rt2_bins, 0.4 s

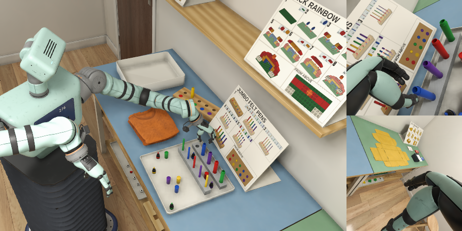R 478 -144 1187, 0 0 -100, 100 0 0, 81, tips 13 -10 103, 18 89 104, 3 90 105. L 523 466 902, 0 0 -100, -85 -52 0, 31, tips 12 -17 104, 17 -61 106, 3 -61 106. Base. Camera 1005 -553 2064, -41 62 -67, 81 58 5

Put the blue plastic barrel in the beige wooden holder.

0 128 128 128 128 128 128 0 128 128 128 128 128 128 128 128 128 128 128 115 128 128 128 154 128 128 128 128 128 128 128 128 128 128 128 128
